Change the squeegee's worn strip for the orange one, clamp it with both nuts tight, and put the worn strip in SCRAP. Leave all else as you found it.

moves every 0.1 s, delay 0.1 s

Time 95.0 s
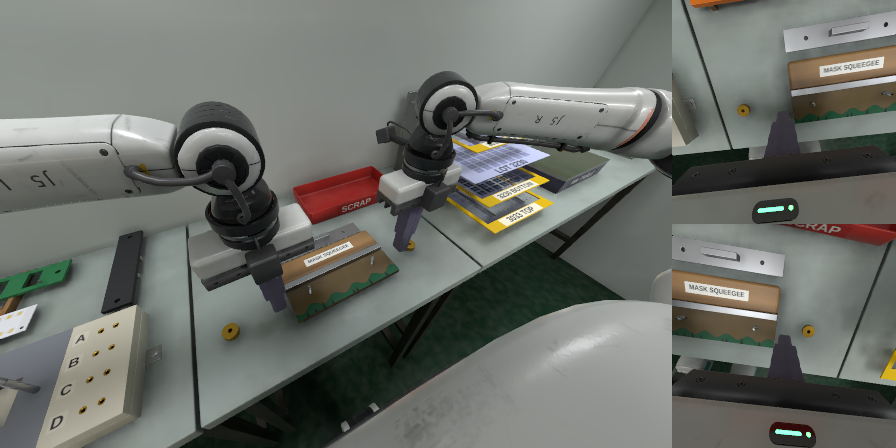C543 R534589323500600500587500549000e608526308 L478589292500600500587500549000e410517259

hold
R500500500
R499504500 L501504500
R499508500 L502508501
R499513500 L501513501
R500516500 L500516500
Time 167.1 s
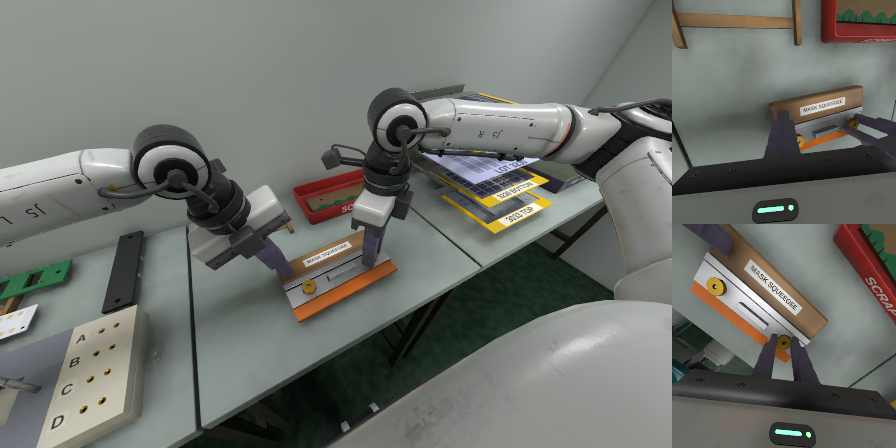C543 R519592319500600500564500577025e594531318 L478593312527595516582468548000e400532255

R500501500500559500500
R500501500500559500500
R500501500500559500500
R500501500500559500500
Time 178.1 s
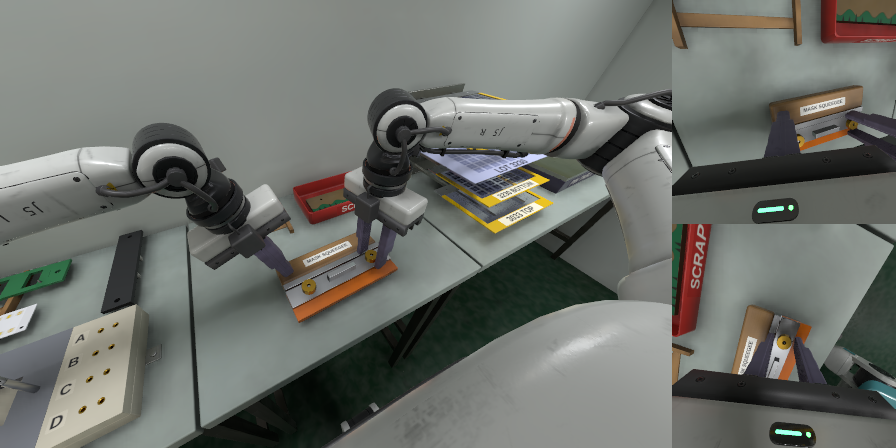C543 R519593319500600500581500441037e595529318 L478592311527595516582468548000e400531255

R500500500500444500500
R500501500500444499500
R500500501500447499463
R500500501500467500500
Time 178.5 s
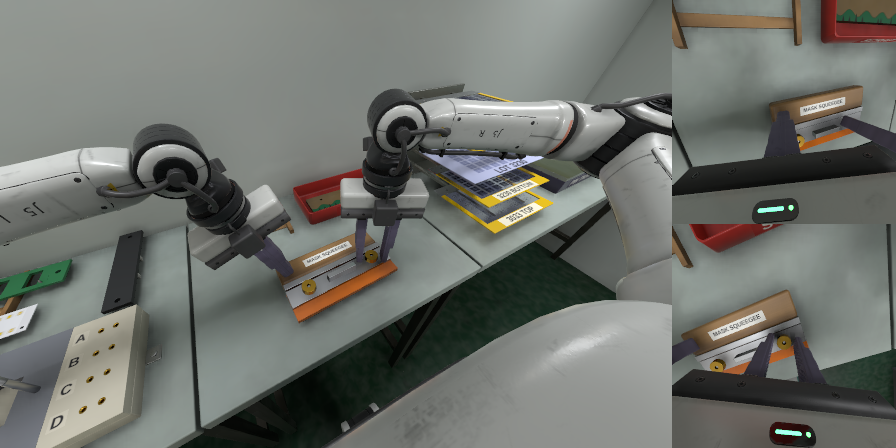C543 R519593319500600500599500511037e594531318 L478593312527595516582468548000e400531255

R499500500500488500500
hold
R500501500
Re501495499
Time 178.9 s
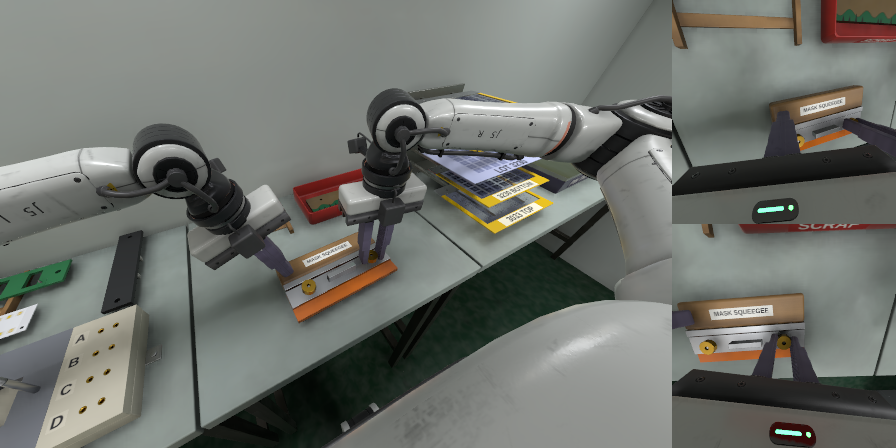C543 R519592319500600500595500530024e594531318 L478593311527595516582468548000e400531255

hold
hold
hold
R500501500500522500500
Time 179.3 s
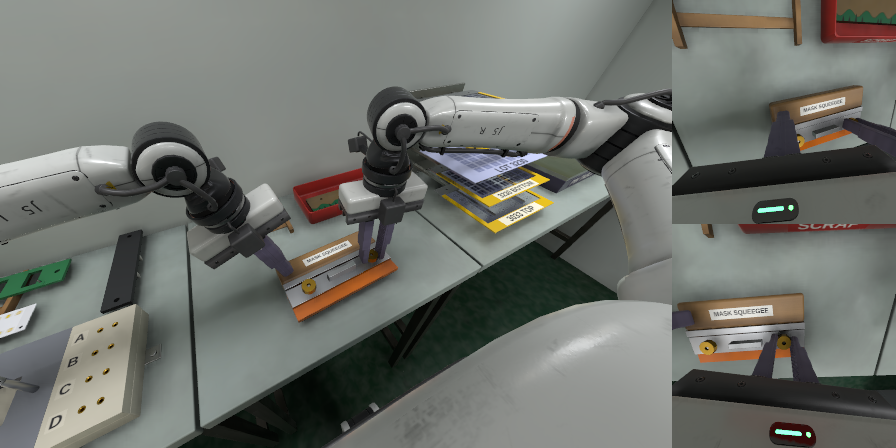C543 R519592319500600500595500530024e594529318 L478592312527595516582468548000e400531255

R500501500500544500500
R500501500500552500500
R499501500500552500500
R499501500500552500500
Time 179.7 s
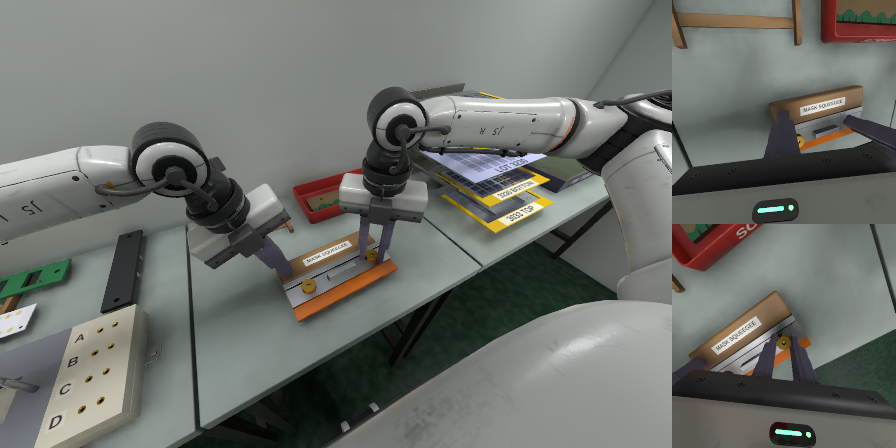C543 R519592319500600500592500460024e594530318 L478592312527595516582468548000e400531255

R499501500500552500500e500495500
R499500500500552500500
R499500500500552500500
R499500500500553500500
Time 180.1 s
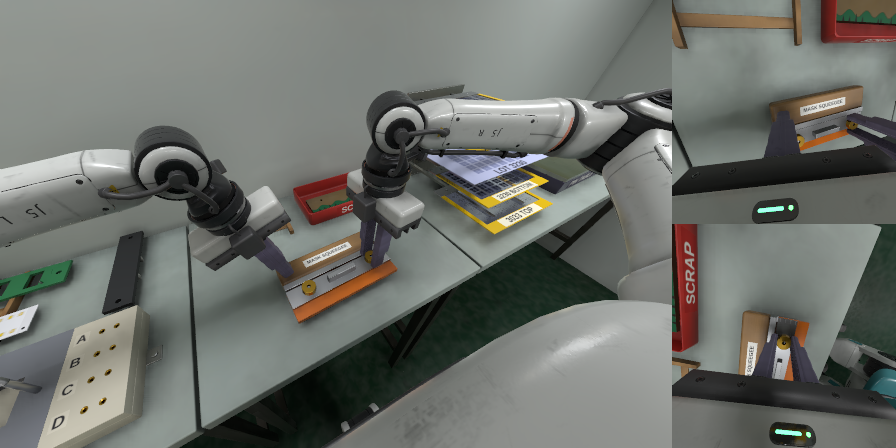C543 R519593319500600500537500407024e594529318 L478593312527595516582468548000e400531255

R499500500500553500500e501495499
R499500500500552500500
R499500501500552500500
R499500501500552500500
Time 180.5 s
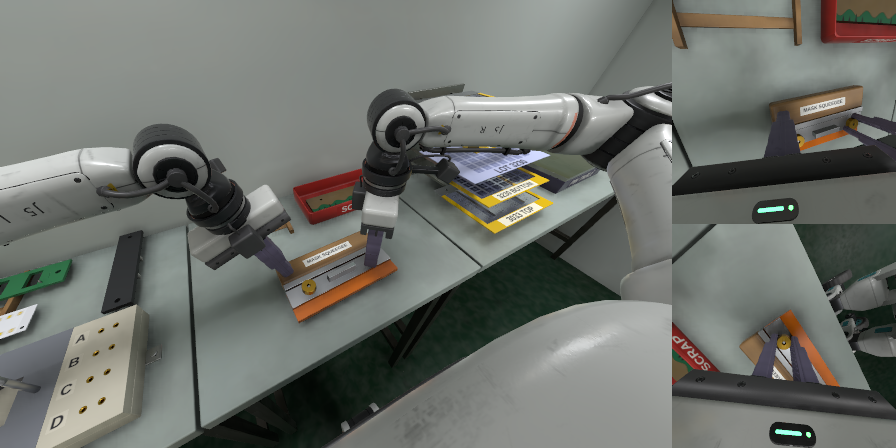C543 R519593319500600500460500408024e594528317 L478593311527595516582468548000e400531255

R499500501500553500500
R499500501500553500500
R499500501500552500500e501495499
R499500501500552500500
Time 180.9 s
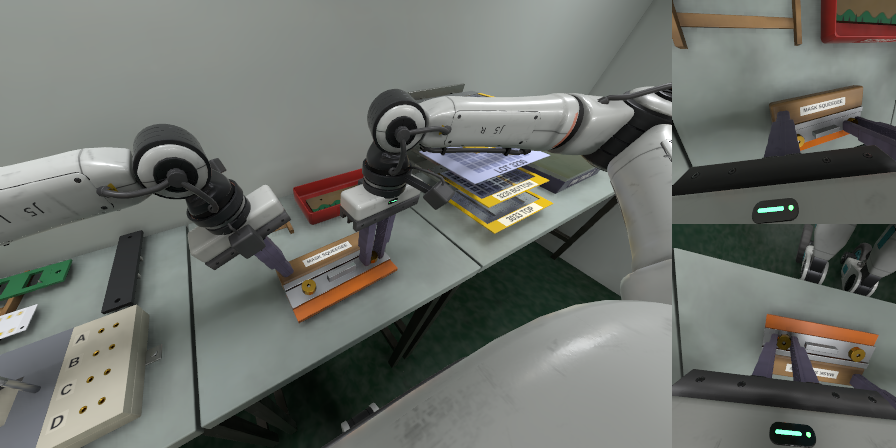C543 R519593319500600500407500464024e595527317 L478593312527595516582468548000e400531255

R499500501500552500500
R499500501500553500500
R499500501500553500500e498496500
R499500501500554500500
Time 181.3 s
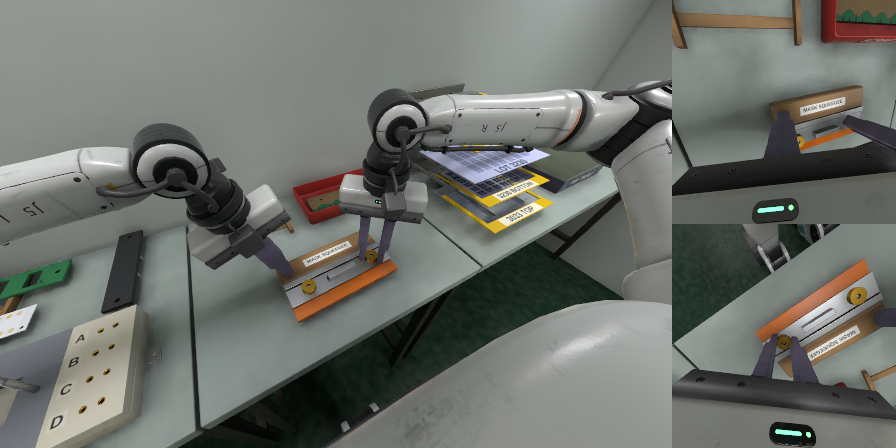C543 R519593319500600500405500530024e595526317 L478593312527595516582468548000e400531255

R500500500500483500500 L500500500500500500500
hold
hold
hold
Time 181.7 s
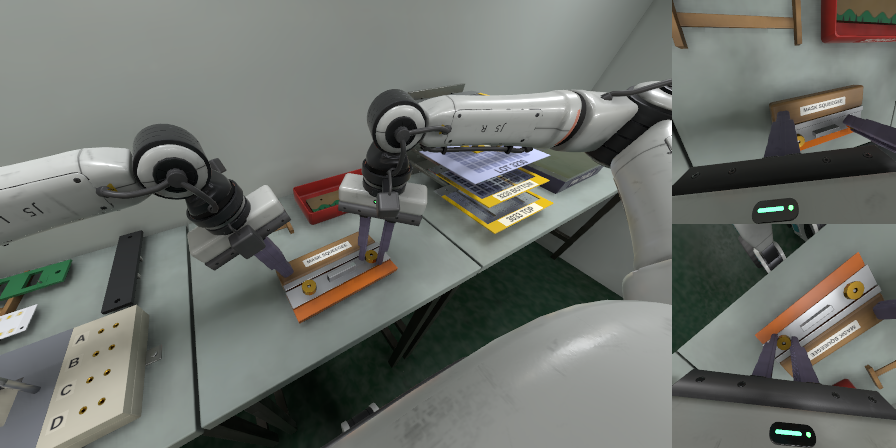C543 R519593319500600500403500526024e595526317 L478593311527595516582468548000e400531255

hold
R500500500500500500522
hold
hold
hold
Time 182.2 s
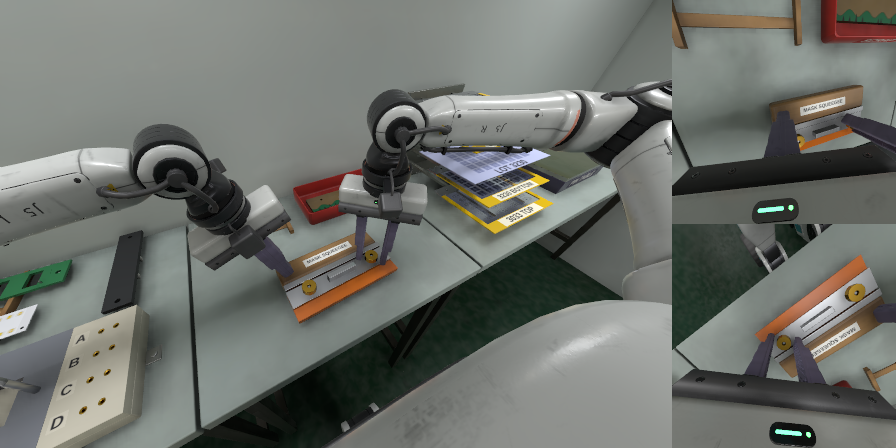C543 R519593319500600500403500525046e595526317 L478593311527595516582468548000e400531255

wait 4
L500502500
L500503500
L500504500
R500501501500500500460 L500505500
R500501501500500500460
R500500500500500500460
R500500500
hold
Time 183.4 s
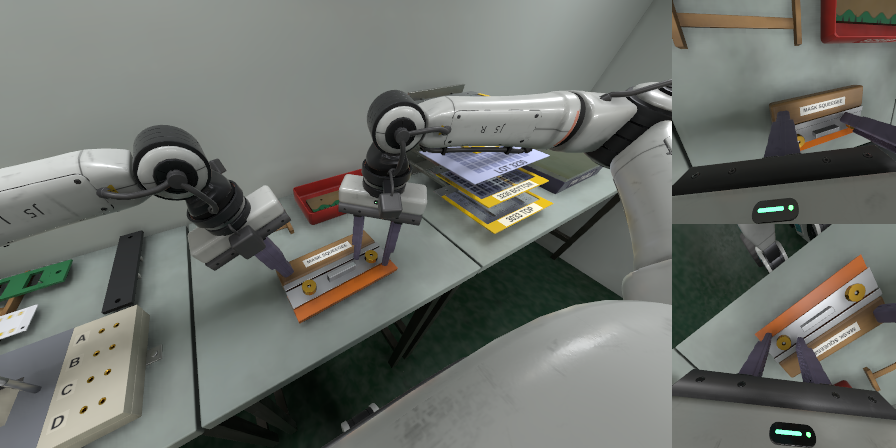C543 R519593319500600500403500525036e595526317 L478593312527595517582468548000e400531255

R500500501500500500475
hold
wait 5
R500500501500504500500
R500500501500507500500
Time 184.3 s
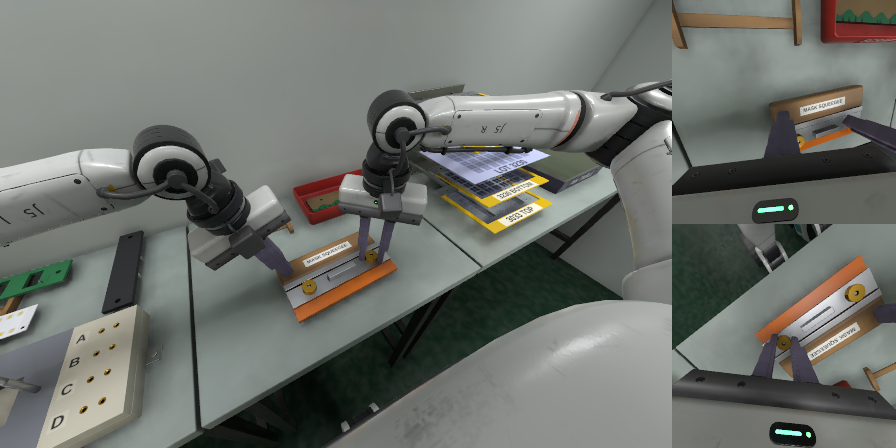C543 R519593319500600500403500525024e595526317 L478593312527595517581468548000e400531255

R500500500500510500500
R500500500500511500500
R500500501500497500500 L500500500
hold
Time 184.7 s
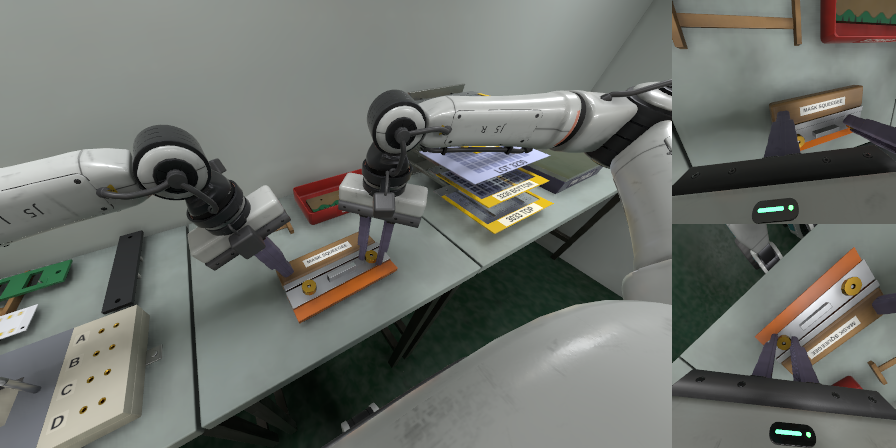C543 R519593319500600500406500535024e595526317 L478593312527595517582468548000e400531255

hold
hold
hold
R500500499500499500522
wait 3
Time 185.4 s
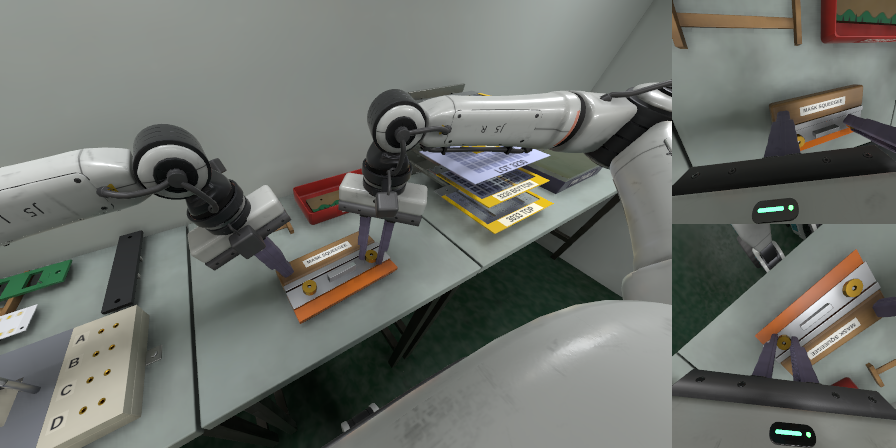C543 R519593319500600500405500530024e595527317 L478593311527595516582468548000e400531255

hold
hold
R500498501 L500498500
R500493500 L500493500
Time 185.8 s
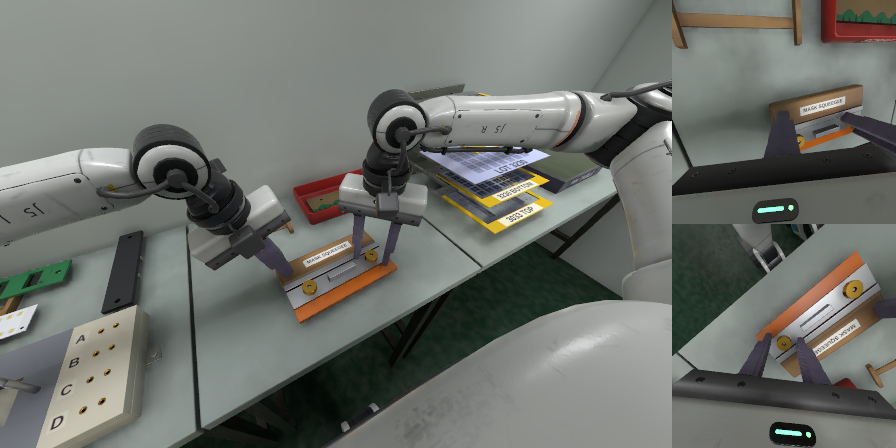C543 R519593319500600500404500529046e595526317 L478593311527595516582468548000e400531255

R502484501 L500484498500500501500
R507475502 L499475494499500502500
R518469505500500500540 L499469484497500505540
R531465508500500500540 L499466471494500510540
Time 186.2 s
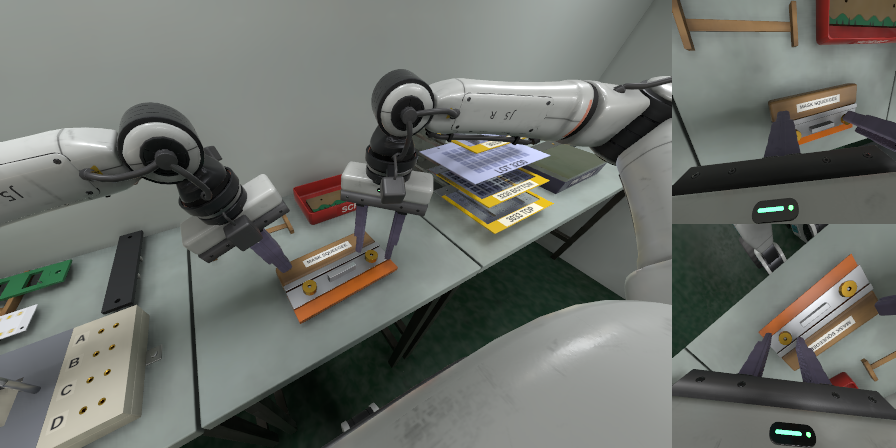C543 R521586320500600500404500529046e596525316 L478586310526595516582470549000e400527255

R536467508500500500540 L499468461492500514540
R531473507500500500540 L498473459491500515540
R521481505499500499540 L497481465492500512540
R511490503500500499540 L498490476494500508540
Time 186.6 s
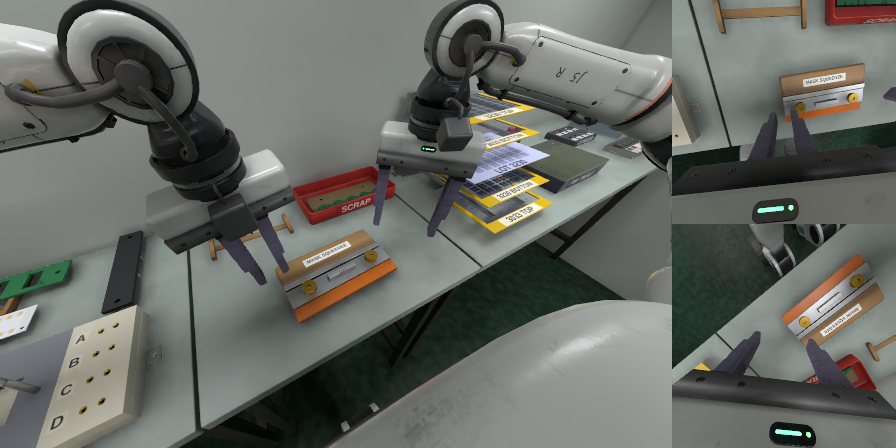C543 R535571323499600500404499529086e607524308 L477571294506600505586492551047e407512256

R503497501500500499540 L499496487497500505540
R500500501500500499540 L499499495498500502540
R500500500500500500540 L500500499499500500533
R500500500500500500540
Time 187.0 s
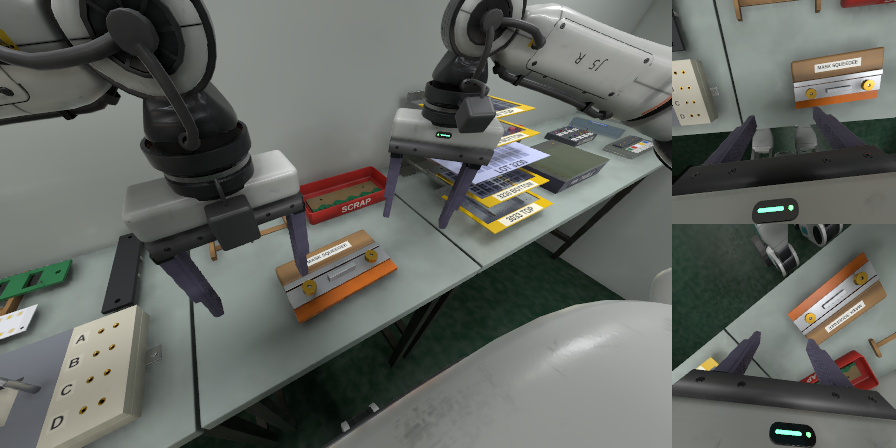C543 R537569324500600500404500529094e607524308 L476570288500600500586500551126e409510256

R500500500500500500523
hold
hold
hold
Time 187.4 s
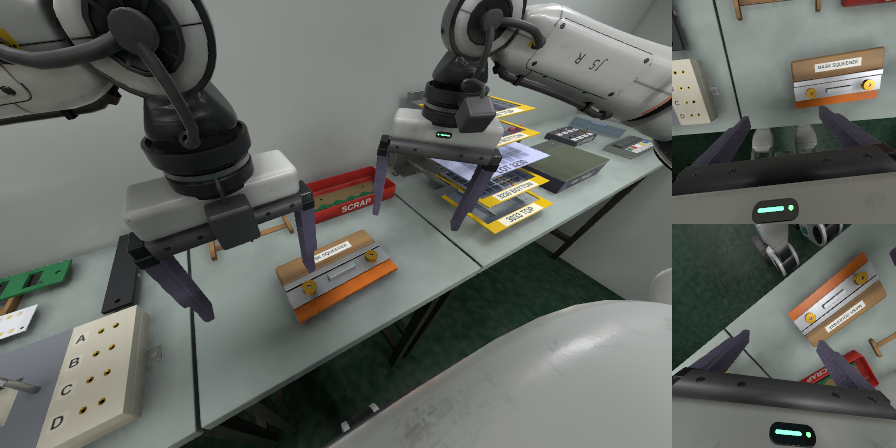C543 R537569324500600500404500529126e607524308 L476570288500600500586500551128e409510256

hold
hold
hold
hold
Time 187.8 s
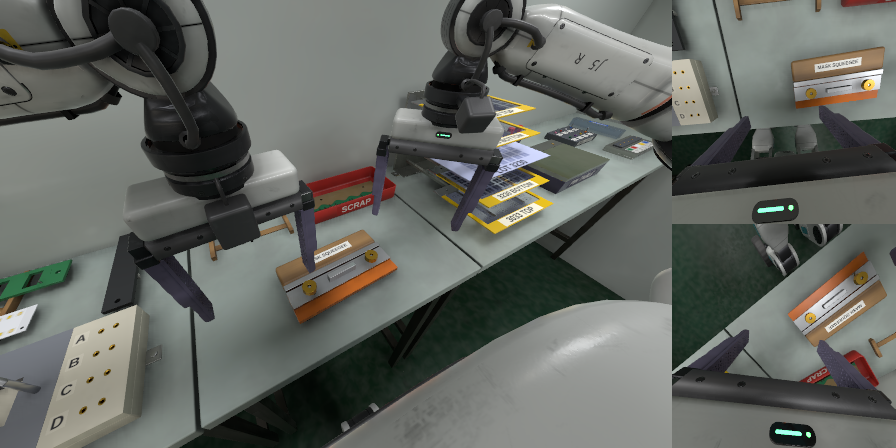C543 R537570324500600500404500529128e607524308 L476570288500600500586500551128e409510256

hold
hold
hold
hold
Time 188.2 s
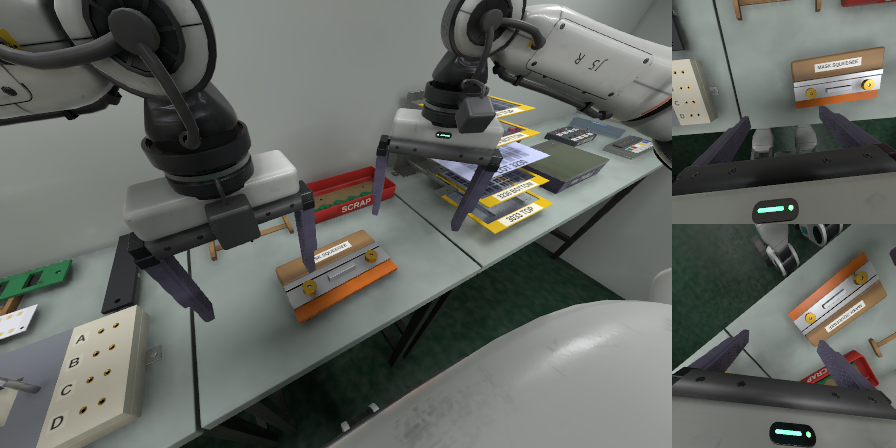C543 R537570324500600500404500529128e607524308 L477570288500600500586500551128e409510256

done
